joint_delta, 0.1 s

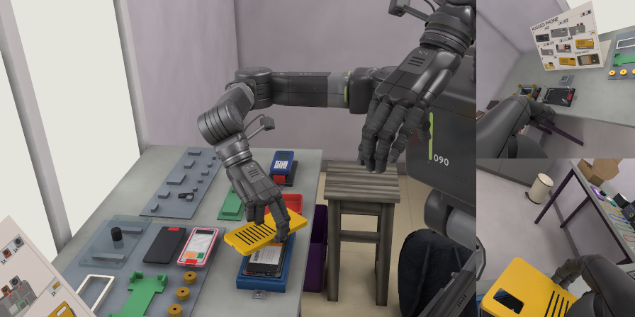R joints 94 56 -82 103 118 -71 -49, 441 -173 85, -1 1 -100, -6 100 1, 69, tips 15 4 125, 24 88 125, 7 88 125, -11 43 56, -22 41 51. L joints 136 35 -79 110 97 -101 76, 398 95 343, 0 0 -100, -100 0 0, 96, tips 15 12 123, 21 -106 124, 4 -106 125, -13 -107 122, -28 -104 102. Torso joints 218. Base. Camera 915 527 660, -46 -77 -45, -84 54 -7

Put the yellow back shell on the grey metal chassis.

R503430501409565363275485t501514500i499493500m500494500r500500500l500500500 L503500501499502498499500 T499 B500500500
